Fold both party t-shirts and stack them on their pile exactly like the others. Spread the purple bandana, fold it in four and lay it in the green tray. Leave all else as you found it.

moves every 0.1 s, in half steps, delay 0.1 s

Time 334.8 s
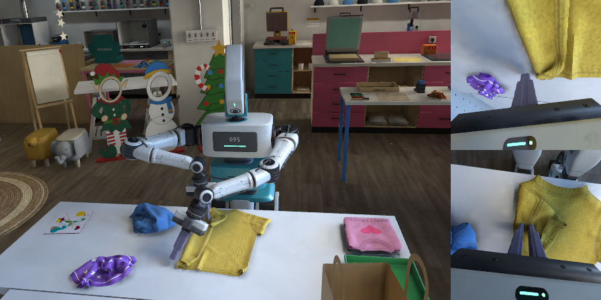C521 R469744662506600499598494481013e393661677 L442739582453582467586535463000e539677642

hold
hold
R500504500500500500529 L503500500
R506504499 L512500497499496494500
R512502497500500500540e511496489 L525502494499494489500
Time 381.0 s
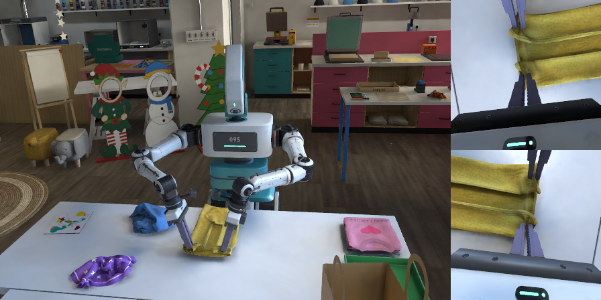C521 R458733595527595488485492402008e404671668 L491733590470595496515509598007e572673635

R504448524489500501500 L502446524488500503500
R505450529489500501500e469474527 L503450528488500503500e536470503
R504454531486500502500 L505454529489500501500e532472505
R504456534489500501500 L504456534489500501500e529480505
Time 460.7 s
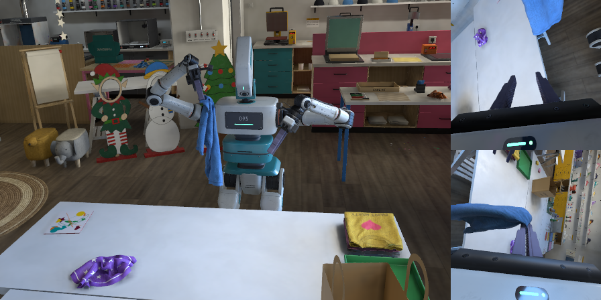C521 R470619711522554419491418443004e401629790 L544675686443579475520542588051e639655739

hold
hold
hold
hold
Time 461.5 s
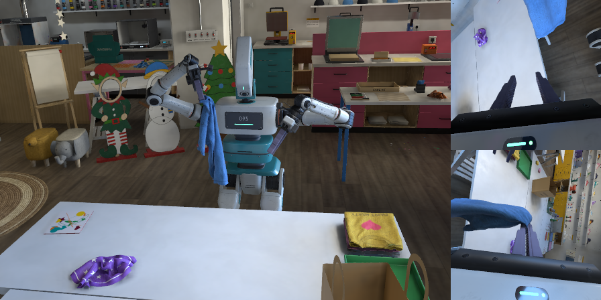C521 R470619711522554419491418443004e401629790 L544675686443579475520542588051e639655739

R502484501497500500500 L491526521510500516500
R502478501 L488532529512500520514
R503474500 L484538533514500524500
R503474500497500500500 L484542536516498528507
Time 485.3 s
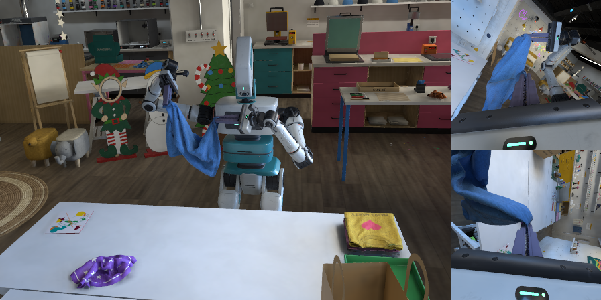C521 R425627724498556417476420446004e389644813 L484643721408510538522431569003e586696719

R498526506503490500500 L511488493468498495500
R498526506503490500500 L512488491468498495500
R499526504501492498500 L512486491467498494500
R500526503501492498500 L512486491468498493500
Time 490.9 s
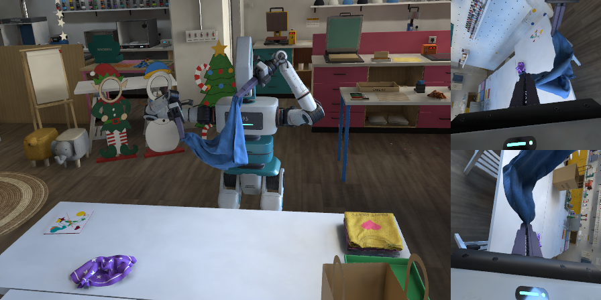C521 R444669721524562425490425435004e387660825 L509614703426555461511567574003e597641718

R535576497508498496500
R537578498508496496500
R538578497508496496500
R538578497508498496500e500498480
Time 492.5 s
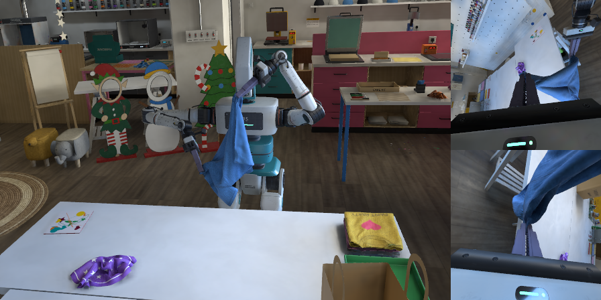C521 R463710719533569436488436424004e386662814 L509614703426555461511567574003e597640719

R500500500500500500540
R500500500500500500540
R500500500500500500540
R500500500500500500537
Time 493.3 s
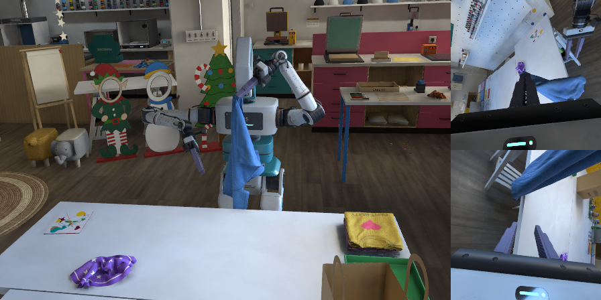C521 R463710719533569436488436424051e386662814 L509614703426555461511567574003e597640719

hold
hold
hold
R500500500500500500503
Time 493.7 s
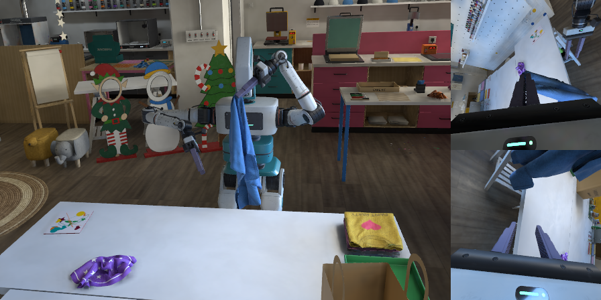C521 R463710719533569436488436424050e386662814 L509614703427555461511567574003e597640719

R495496503501498498500
R484492508502494494506
R470484512503490487500
R460478519504488482505
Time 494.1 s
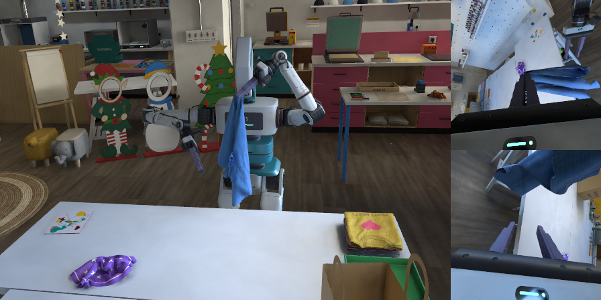C521 R462709720536569437489437424056e386662817 L509614703426555461511567574003e597640719

R458476521506486479500
R462478519508486476505
R470480515511492473500
R476482514514502473505
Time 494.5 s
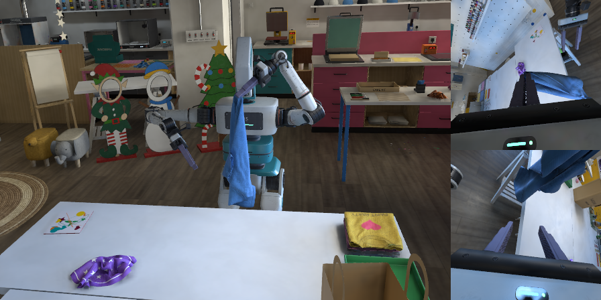C521 R453704724552565444487442420066e387666830 L509614703426555461511567574003e597640719

R477484513515506474500
R479484511517506472504
R480486510518506474500
R483486509518506474505
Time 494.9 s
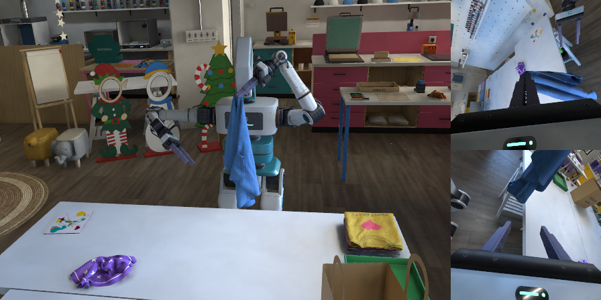C521 R448700727564558450473455415075e388667834 L509614703426555461511567574003e597640719

R484486508517506472500
R485488506515506474504
R488490506517506475500
R491492505518506474504
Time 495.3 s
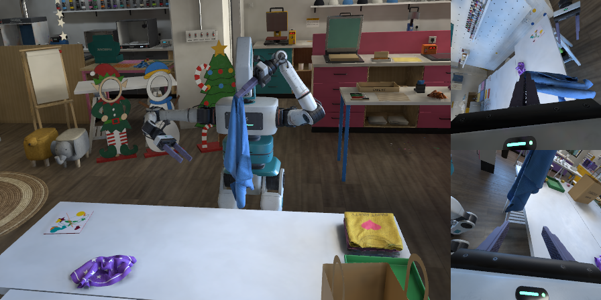C521 R444697728573550453462473412084e389667835 L509614703426555461511567574003e597640719

R493492505517506475500
R498494503514506478500
R499496502512506481500
R500498500508504486500
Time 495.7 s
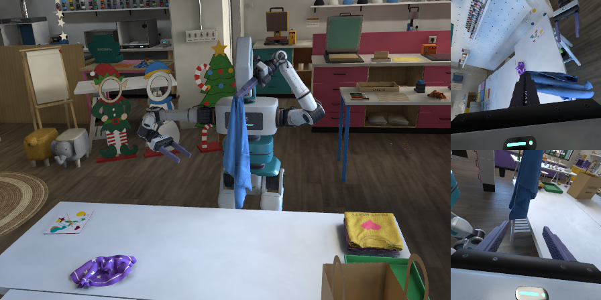C521 R442696729579541455454493411088e389667835 L509614703426555461511567574003e597640719

R500498500505502491500
R500498500502500497503
hold
R500500500
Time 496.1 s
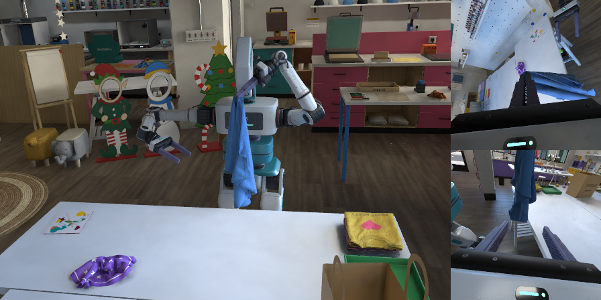C521 R442695730581537456452500412088e388667835 L509614703426555461511567574003e597640719

hold
hold
hold
hold
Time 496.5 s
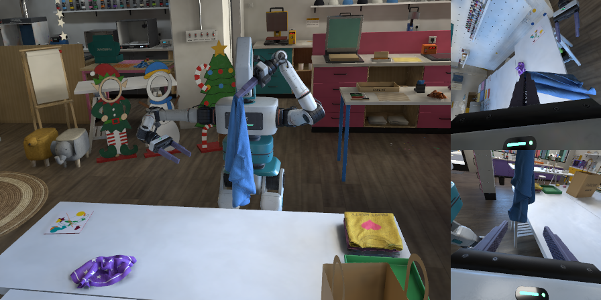C521 R442695730581538456452500412091e388667835 L509614703426555461511567574003e597640719

hold
hold
hold
hold
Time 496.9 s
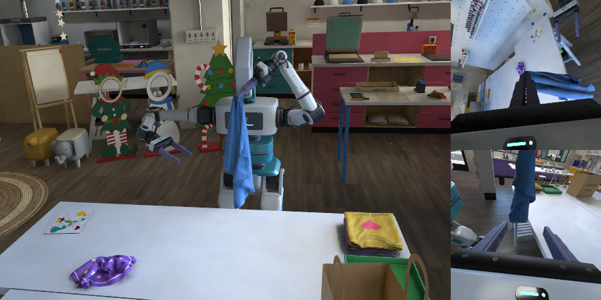C521 R442695730581538456452500412091e388667835 L509614703426555461511567574003e597640719

hold
hold
hold
hold
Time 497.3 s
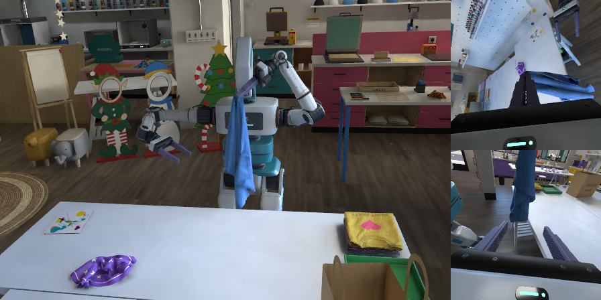C521 R442695730581538456452500412091e388667835 L509614703426555461511567574003e597640719

hold
hold
hold
hold
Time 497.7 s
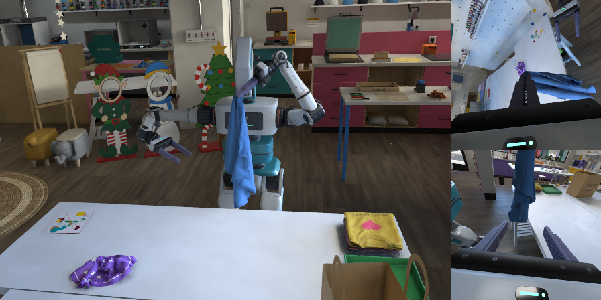C521 R442695730581538456452500412091e388667835 L509614703426555461511567574003e597640719

hold
hold
hold
hold
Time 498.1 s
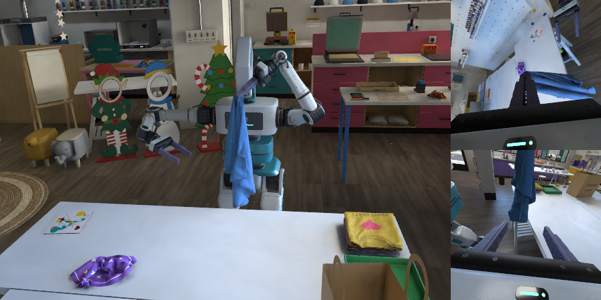C521 R442695730581538456452500412091e388667835 L509614703426555461511567574003e597640719

hold
hold
hold
hold
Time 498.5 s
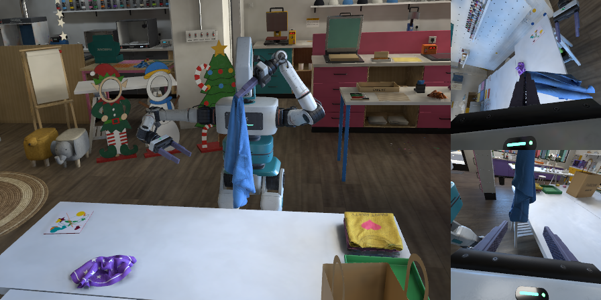C521 R442695730581538456452500412091e388667835 L509614703426555461511567574003e597640719

hold
hold
hold
hold
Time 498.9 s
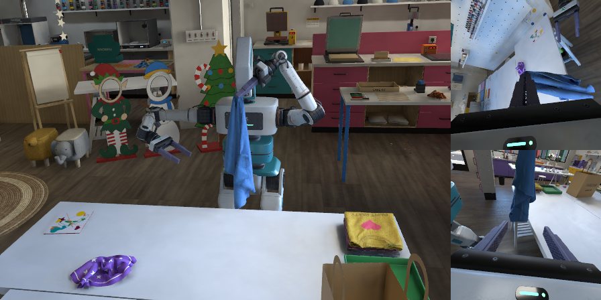C521 R442695730581538456452500412091e388667835 L509614703426555461511567574003e597640719

hold
hold
hold
hold
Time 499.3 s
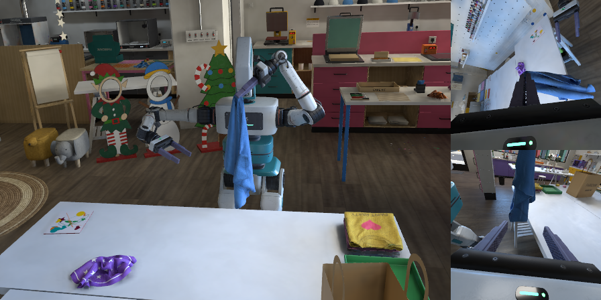C521 R442695730581538456452500412091e388667835 L509614703426555461511567574003e597640719

hold
hold
hold
hold
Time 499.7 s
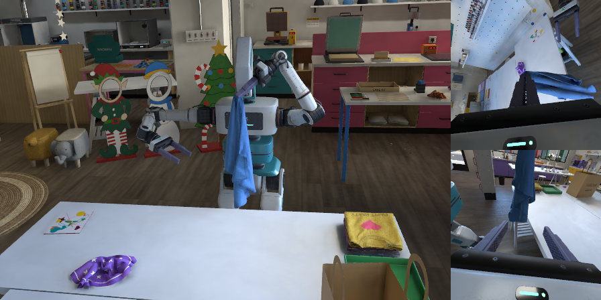C521 R442695730581538456452500412091e388667835 L509614703426555461511567574003e597640719

hold
hold
hold
hold
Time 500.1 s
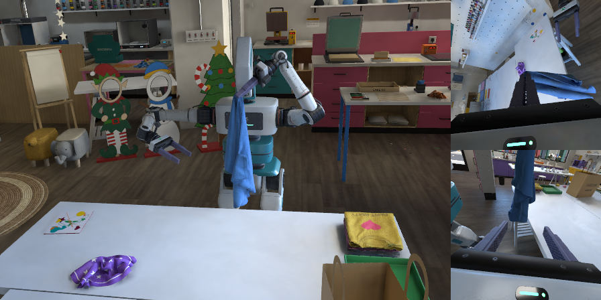C521 R442695730581538456452500412091e388667835 L509614703426555461511567574003e597640719

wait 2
R502498497498502499500 L500498497500498500500
R508494493498502499497 L499496494500494500500
R510490490500502497500 L497496490500490500500
R513488487498504496500 L497494488500486500500
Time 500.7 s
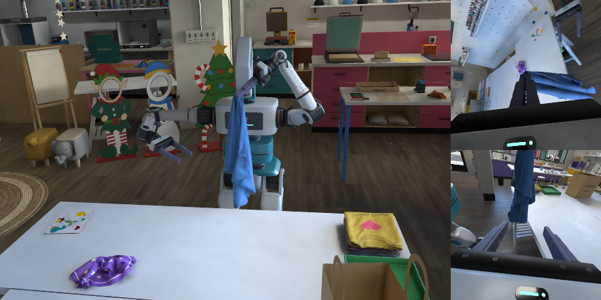C521 R443694729581537455451500413091e388667835 L509613702428555459509567574003e597640719

R517486485497506495500 L497494488500484500500
R518484484497506495496 L498490486499482502500
R519484482495506496500 L498492486499482502500
R518484481495506496500 L497492485500482500500
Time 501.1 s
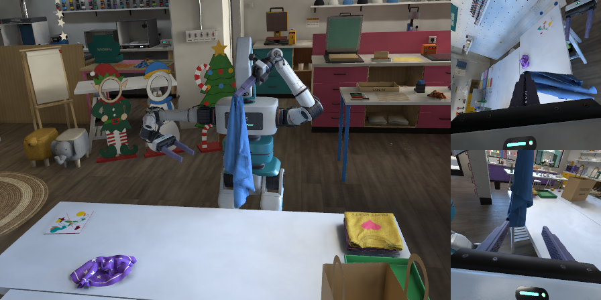C521 R447691725581533451448500415084e388667833 L508612699433555450499567574003e595636720

R518484484497506495500 L497492485498482499500
R518484484497506495497 L497492485498482499500
R518484484498506496500 L500490484500482500500e494474511
R518484484498506496500 L500492484500482500500e499474512
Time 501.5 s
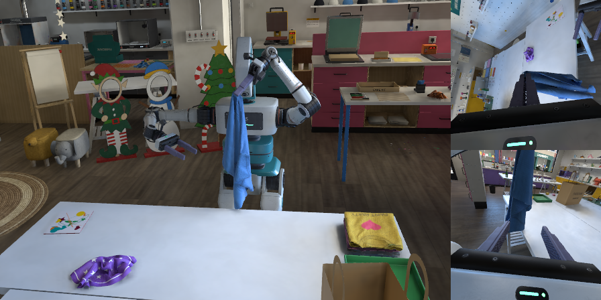C521 R451688721579529446444499417081e388667832 L508610696441555441489567573003e592632721

R518484484497506495500 L498492486499482502500
R518484484497506495496 L497492488499482502500
R516484482497506495500 L498492486500482500500
R518484484497506495500 L498492486500482500500e490474515
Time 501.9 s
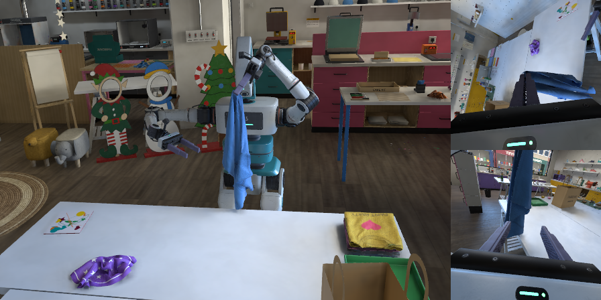C521 R455684717578525442440499420077e388666830 L507608693450555433479567571003e591627723

R518484484497506495500 L497492485500482500500e494472518
R518482484495506496497 L498490486500484500500e490474515
R518484484495506496500 L498492486500484500500e485478513
R518484484498506496500 L498492486500482500500
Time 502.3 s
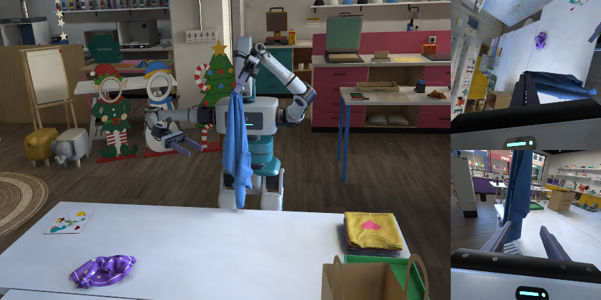C521 R459680713576520438437499423074e387666828 L507607689459555427470567568003e588621727

R516484482498506496500 L498492486500482500500
R516484482497506495497 L499492489499482502500e483478515
R517486485497506495500 L501492488499484502500e486478515
R514486488498506496500 L500492490498486499500e483484512
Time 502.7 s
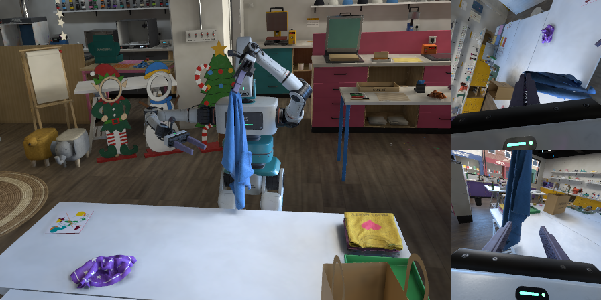C521 R463677709573516434433500426071e387665825 L506605686469555422460567563003e584617730

R510490490497504498500 L499496492498488499500e486486512
R509492492 L499496494500492500500
hold
hold
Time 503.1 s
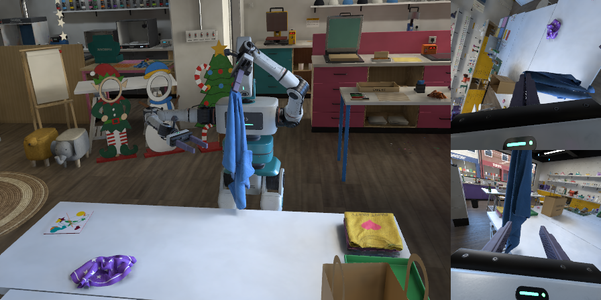C521 R465675707572514432431500427071e386664822 L506604685476555420456567560003e581614732

hold
hold
hold
hold
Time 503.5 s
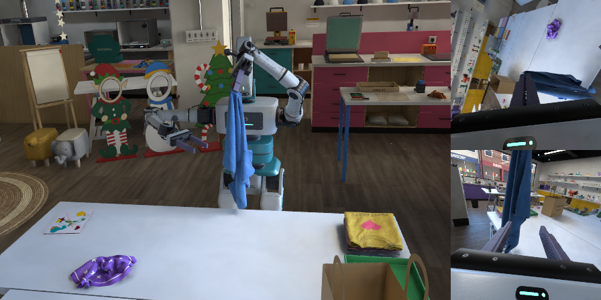C521 R465675707572514432431500427071e386664822 L506604685475555420456567560003e581614732

hold
hold
hold
hold
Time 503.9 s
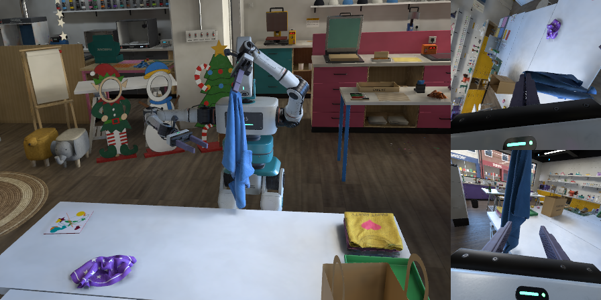C521 R465675707572514432431500427071e386664822 L506604685475555420456567560003e581614732

hold
hold
hold
hold
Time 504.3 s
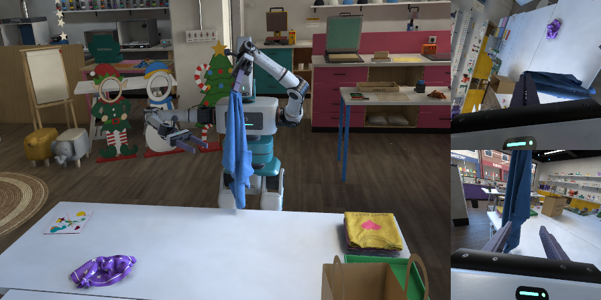C521 R465675707572514432431500427071e386664822 L506604685475555420456567560003e581614732

hold
hold
hold
hold
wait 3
